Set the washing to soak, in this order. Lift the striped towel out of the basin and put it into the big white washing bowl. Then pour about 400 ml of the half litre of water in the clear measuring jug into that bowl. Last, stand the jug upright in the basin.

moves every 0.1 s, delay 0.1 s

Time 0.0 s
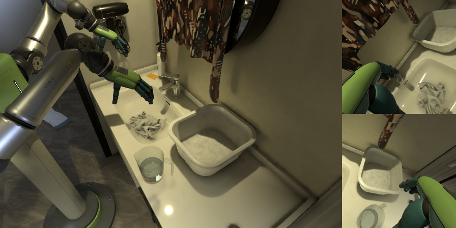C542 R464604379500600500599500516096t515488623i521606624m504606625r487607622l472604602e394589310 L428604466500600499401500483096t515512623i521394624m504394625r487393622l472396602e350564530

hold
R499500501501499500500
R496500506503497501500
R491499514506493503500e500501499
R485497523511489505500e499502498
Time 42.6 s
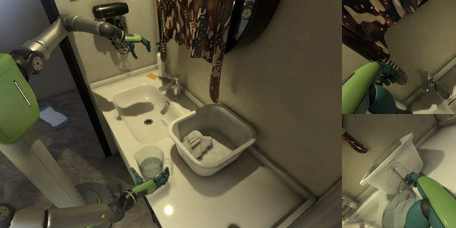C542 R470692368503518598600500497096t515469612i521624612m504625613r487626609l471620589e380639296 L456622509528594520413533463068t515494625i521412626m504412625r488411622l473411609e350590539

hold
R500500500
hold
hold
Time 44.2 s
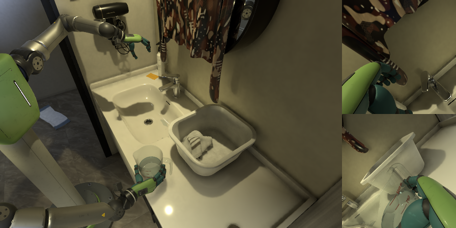C542 R470692368503518598600500497096t515487622i521609622m504608625r487606621l472603603e380639296 L456622509528594520413533463068t515494625i521412626m504412625r488411622l473411609e350590539

Rt501544504i499474507m500481501l500498501
Rl500496502
Rt502545504i500475506
Ri500476506m500484501
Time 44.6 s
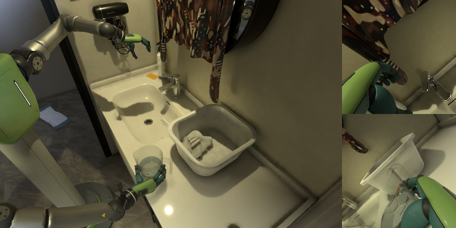C542 R470692368503518598600500497096t514486622i521608623m504605625r487603622l472599605e380639296 L456622509528594520413533463068t515494625i521412626m504412625r488411622l473411609e350590539

hold
hold
Lt500502500i500498499
Lt500511499i500487497m500492499r500497500l499498499
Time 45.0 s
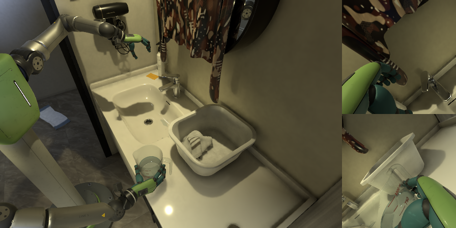C542 R470692368503518598600500497096t514485622i521609623m504605625r487603622l472599605e380639296 L456622509528594520413533463068t515495625i521411625m504412625r488411622l473411609e350590539

Lt500526494i500477493m500480495r500486497l498491496
Lt501533487i500469487m500471490r500476493l497480490
Lt501529483i500473485m500468484r500467486l497472482
Lt498516488i500483489m500478488l498475481
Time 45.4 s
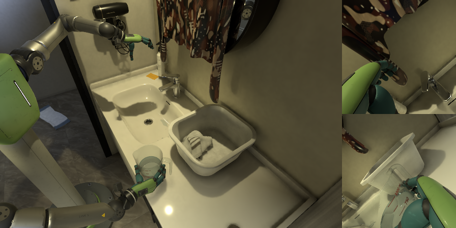C542 R470692368503518598600500497096t514485622i521609623m504605625r487603622l472599605e380639296 L456622509528594520413533463096t516530613i521378613m504381615r487385614l471394601e350590539

Rt502547504i499477505 Lt499506494i500492494l498481482
Lt500502497r500493495
hold
R500499501
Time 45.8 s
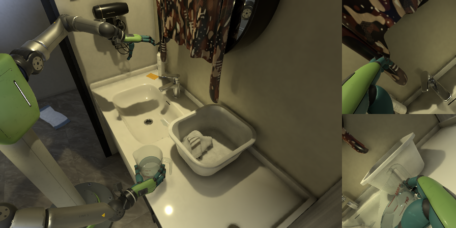C542 R470692368503518598600499497096t514486622i520608623m504605625r487603622l472599605e380639296 L456622509528594520413533463096t515536606i521370607m504370609r487370605l469375583e350590539

R500496501
R500489500500501500500t502547504i500479505
R501480499501502500500
R501469498502503500500
